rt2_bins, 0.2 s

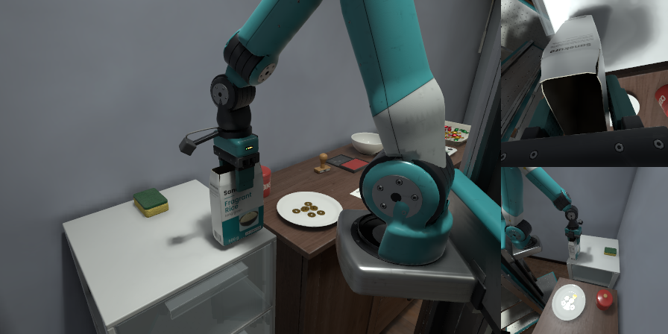R 512 -261 1034, 0 0 -100, 68 -73 0, 47. Camera 402 343 1343, 12 -90 -42, -99 -12 -2

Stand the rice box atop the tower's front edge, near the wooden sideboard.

0 127 129 120 128 128 132 136
